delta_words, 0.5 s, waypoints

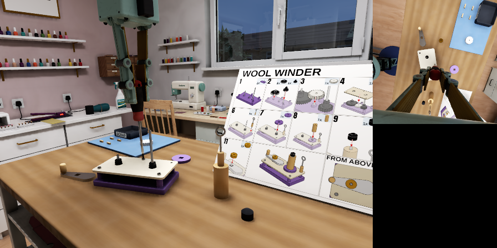R -125 51 599, 0 100 0, 57 0 82, 31. Base. Camera 270, -1 22 98, 100 4 0

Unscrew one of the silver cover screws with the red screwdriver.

R left 1 down 3 near 2 ccw 47 close 30 B499500500
